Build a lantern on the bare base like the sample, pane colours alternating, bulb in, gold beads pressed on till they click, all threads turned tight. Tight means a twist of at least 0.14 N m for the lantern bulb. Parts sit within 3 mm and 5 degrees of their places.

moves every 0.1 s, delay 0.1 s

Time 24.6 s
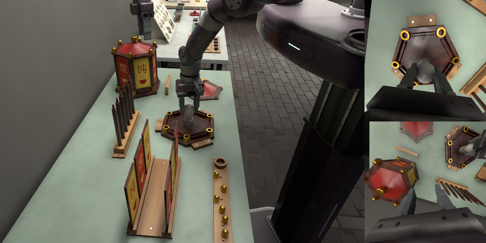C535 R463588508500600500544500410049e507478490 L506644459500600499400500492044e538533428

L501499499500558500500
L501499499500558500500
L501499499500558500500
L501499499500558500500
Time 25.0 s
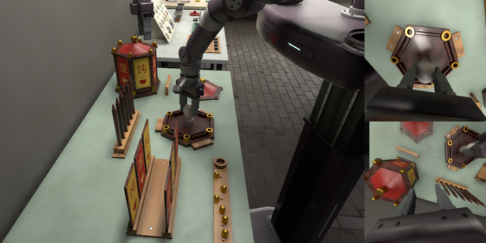C535 R463588507500600500544500410049e507479490 L506644459500600499430500571044e539533428

L501500499500556500500
L501499499500547500500
L500499499500536500500
L500499499500520500500
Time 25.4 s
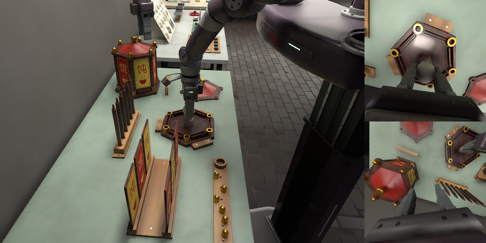C535 R463588507500600500544500410049e507479490 L506644459500600499498501600044e539534428

hold
hold
L501499499500500500510
L501499499500500500509
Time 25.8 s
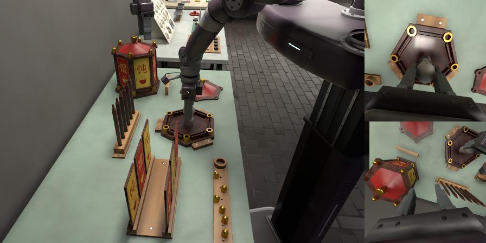C535 R463588508500600500544500410049e507479490 L506644459500600499510500599044e539534427

hold
L501499499
L501499499500497501500
L502499499500486501500
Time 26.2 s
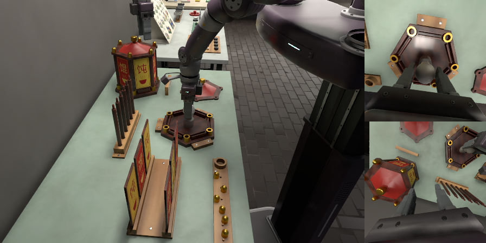C535 R463588508500600500544500410049e507479490 L506644459500600499510501600053e539534427

L502499499501473500500
L501499499501459500500
L501499499500447500500
L501499499500443500500
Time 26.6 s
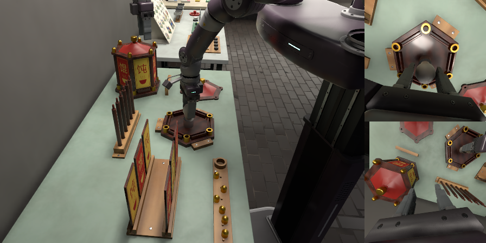C535 R463588508500600500544500410049e507478490 L506644459500600500462500593053e539533427

L501499499500442500500
L501499499500442499500
L502499499500442499500
L502499499500442500500
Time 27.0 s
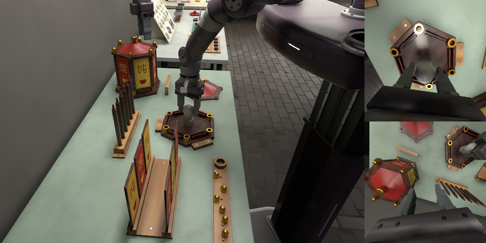C535 R463588508500600500544500410049e507478490 L506644459500600500405500530053e539534427

L501498499500442500500
L501498499500442500500
L501499499500442500500
L501499499500442500500
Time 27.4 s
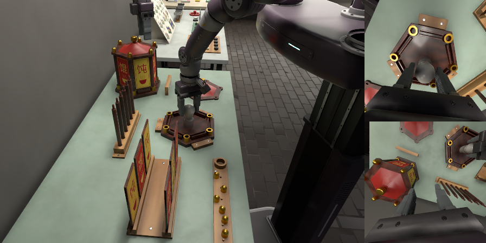C535 R463588508500600500544500410049e507478490 L506644459500600500416500446053e539534427

L501499499500442500500
L501499500501442500500
L502499500501442500500
L501499499500442500500
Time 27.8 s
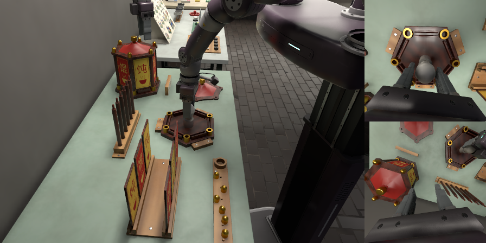C535 R463588508500600500544500410049e507479490 L506644459500600500488500401053e539534427

L501499499500442500500
L501499499500442500500
L502499499500443500500
L502499499500442500500
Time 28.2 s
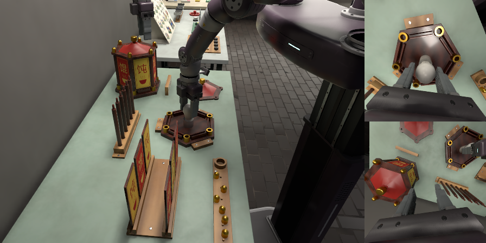C535 R463588508500600500544500410049e507478490 L506644459500600500568500427053e539534427

L501498499500444500500
L501499499500453500500
L501499499501465501488
L501499499500481501500
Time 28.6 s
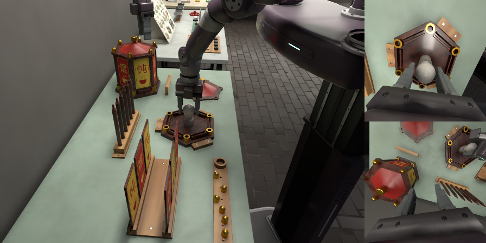C535 R463588508500600500544500410049e507478490 L506644459500600500600500494053e539534427

L501499499500494500500
hold
L501499499500502500500
L501499499500513500500
